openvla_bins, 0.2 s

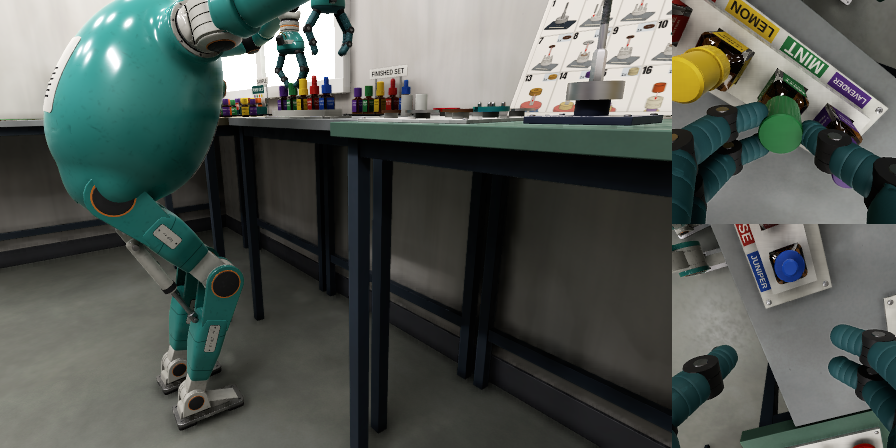R -18 -459 1048, 2 96 27, 94 -11 33, 60, tips 0 -40 146, 12 38 146, -12 37 146. L -138 -444 1262, 2 96 27, -92 -9 37, 17, tips 0 17 145, 12 -18 146, -12 -16 146. Base. Camera 883, -2 -96 -28

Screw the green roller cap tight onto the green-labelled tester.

128 128 128 128 128 128 122 128 128 128 128 128 128 128 128 128 129 128 129 129 186 144 35 128 143 134 128 115 132 128 115 132 128 128 128
